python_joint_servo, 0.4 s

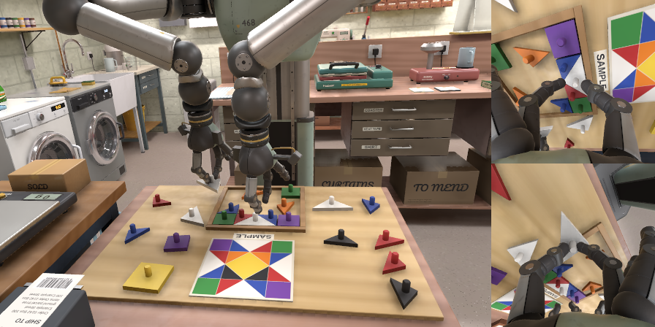R joints 87 37 -119 130 -64 -16 27, 309 -149 877, -9 5 -99, -88 47 10, 9, tips 0 -15 145, 23 95 135, 0 12 147, -23 95 135. L joints 94 4 -123 94 -59 7 -16, 435 4 870, -10 4 -99, 96 -27 -11, 23, tips 0 21 145, 23 -102 129, 0 -19 147, -23 -103 129. Torso joints 812. Base. Camera 1147 122 1243, -91 -19 -36, -18 98 -6
right.servo_j([1.520, 0.640, -2.077, 2.271, -1.119, -0.280, 0.474])
right.gripper.move(0.009)
right.move_thumb(0.000, -0.015, 0.145)
right.move_index(0.023, 0.095, 0.135)
right.move_middle(0.000, 0.012, 0.147)
right.move_ring(-0.023, 0.095, 0.135)
left.servo_j([1.633, 0.062, -2.141, 1.646, -1.036, 0.121, -0.278])
left.gripper.move(0.023)
left.move_thumb(0.000, 0.021, 0.145)
left.move_index(0.023, -0.102, 0.129)
left.move_middle(0.000, -0.019, 0.147)
left.move_ring(-0.023, -0.103, 0.129)
torso.move(0.812)
base.move(0.000, 0.000, 0.000)

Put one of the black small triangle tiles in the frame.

right.servo_j([1.466, 0.562, -1.983, 2.178, -1.123, -0.297, 1.175])
right.gripper.move(0.000)
right.move_thumb(0.000, -0.013, 0.144)
right.move_middle(0.000, 0.008, 0.145)
right.move_ring(-0.023, 0.099, 0.132)
left.servo_j([1.675, 0.330, -2.211, 1.711, -0.996, 0.113, -0.406])
left.move_index(0.023, -0.102, 0.130)
